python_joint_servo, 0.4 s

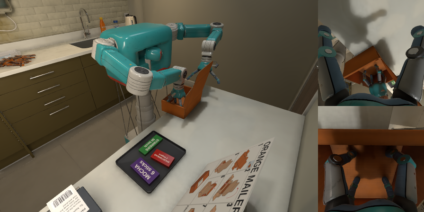R joints 79 27 -86 107 77 -78 -45, 348 -37 815, 0 0 -100, -78 62 0, 86, tips 0 -49 123, 50 0 123, 0 50 123, -50 0 123. L joints 75 62 -73 124 -96 67 97, 395 156 910, 10 -27 -96, 94 34 1, 126, tips 0 95 108, 95 0 109, 0 -95 109, -97 0 108. Torso joints 418. Base. Camera 795 -690 1377, -55 60 -58, 75 66 -3
right.servo_j([1.385, 0.478, -1.506, 1.872, 1.336, -1.358, -0.777])
right.gripper.move(0.086)
right.move_thumb(0.000, -0.049, 0.123)
right.move_index(0.050, 0.000, 0.123)
right.move_middle(0.000, 0.050, 0.123)
right.move_ring(-0.050, 0.000, 0.123)
left.servo_j([1.308, 1.082, -1.282, 2.160, -1.680, 1.168, 1.700])
left.gripper.move(0.126)
left.move_thumb(0.000, 0.095, 0.108)
left.move_index(0.095, 0.000, 0.109)
left.move_middle(0.000, -0.095, 0.109)
left.move_ring(-0.097, 0.000, 0.108)
torso.move(0.418)
base.move(0.000, 0.000, 0.000)

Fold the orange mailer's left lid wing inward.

right.servo_j([1.374, 0.469, -1.523, 1.864, 1.311, -1.349, -0.771])
right.gripper.move(0.084)
right.move_thumb(0.000, -0.050, 0.123)
right.move_index(0.042, 0.000, 0.123)
right.move_middle(0.000, 0.048, 0.124)
right.move_ring(-0.053, 0.000, 0.124)
left.servo_j([1.298, 1.051, -1.283, 2.086, -1.680, 1.156, 1.662])
left.move_index(0.096, 0.000, 0.109)
left.move_ring(-0.098, 0.000, 0.106)
